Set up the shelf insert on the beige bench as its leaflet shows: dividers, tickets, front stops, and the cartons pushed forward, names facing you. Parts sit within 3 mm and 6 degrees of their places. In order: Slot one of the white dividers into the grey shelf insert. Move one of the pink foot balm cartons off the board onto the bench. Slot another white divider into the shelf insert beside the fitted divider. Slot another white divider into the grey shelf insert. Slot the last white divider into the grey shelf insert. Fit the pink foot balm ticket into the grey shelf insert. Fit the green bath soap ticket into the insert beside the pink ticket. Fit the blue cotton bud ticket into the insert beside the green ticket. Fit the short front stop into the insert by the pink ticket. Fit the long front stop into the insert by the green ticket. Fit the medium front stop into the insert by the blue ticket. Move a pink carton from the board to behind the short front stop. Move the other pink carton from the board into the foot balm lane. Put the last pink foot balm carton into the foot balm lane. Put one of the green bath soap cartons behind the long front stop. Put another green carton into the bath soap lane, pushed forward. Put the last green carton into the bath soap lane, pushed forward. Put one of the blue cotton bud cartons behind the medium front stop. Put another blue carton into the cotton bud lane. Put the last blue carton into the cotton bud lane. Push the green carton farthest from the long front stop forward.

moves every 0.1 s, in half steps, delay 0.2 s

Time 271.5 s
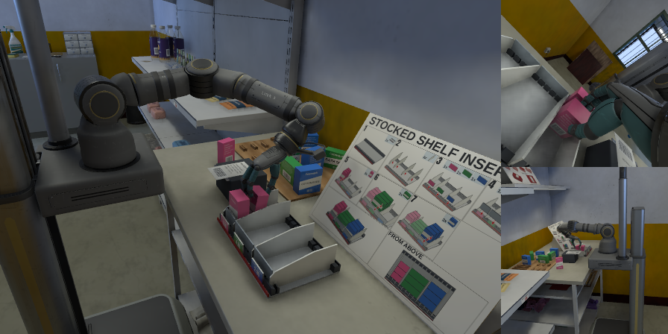C526 R507600424483598491412481457034t513515605i518563606m504562605e469545477

R497474504500498500500
R490466527502482498500m500501500
R482462556503464496500t500499499i500501499m500502500
R472462589505442495500t500496499i500504499m500505500e412458613
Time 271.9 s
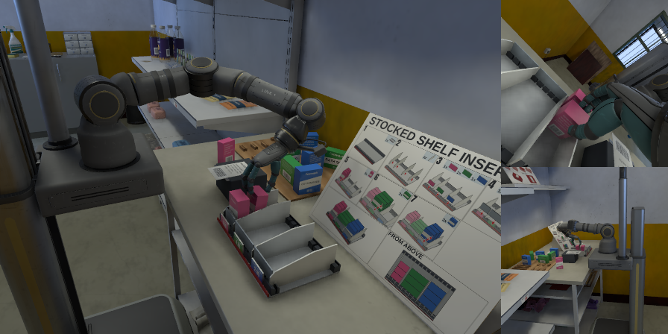C526 R507597424483598491412481457036t513515605i518564606m504563605e468543478

R465466610505428495500m500504500
R461474624505420495500t500497500
R458480627505418497500
R458486629506416497500
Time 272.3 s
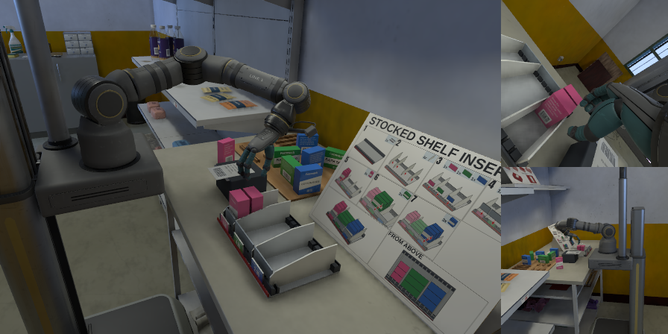C526 R503592437489599489428485433043t513512604i518567605m504567605e452536496

R458488629506416497500
R460492630508416499500
R460492628508416499500
R460494628508416501500e359468509
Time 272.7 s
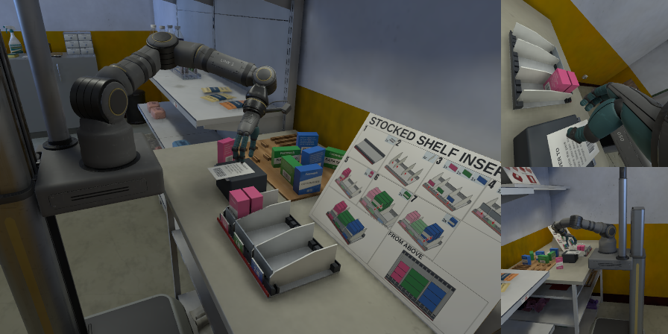C526 R497589457497599489464489407044t513511604i518568605m504568605e428529507

R460496628508416501500
R460500628508416501500
R460502628508416501500
R462504626508416503500
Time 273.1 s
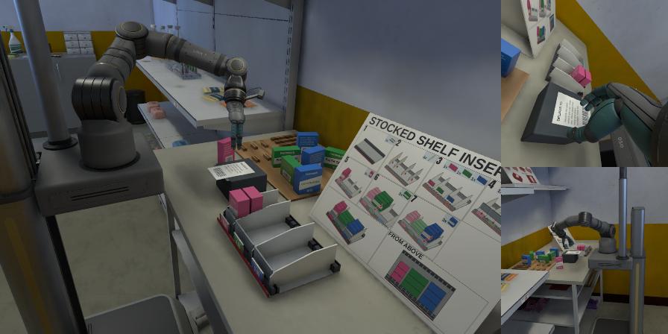C526 R491589477501600493508493401044t513511604i518568605m504568605e408524507

R462508626507416505500
R465518618507422505500
R470526603507432505500
R480522572506454503500
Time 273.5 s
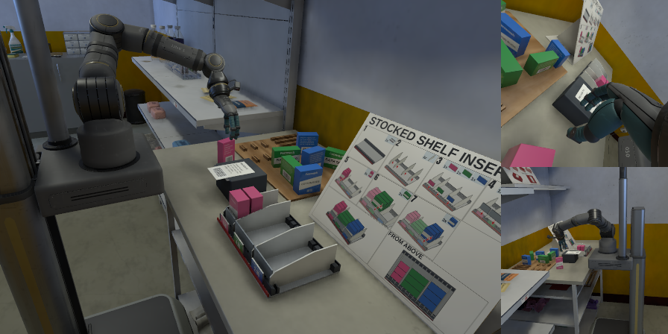C526 R485589497502600497551497414044t513511604i518568605m504568605e395519503

R489514539504474503500
hold
hold
hold
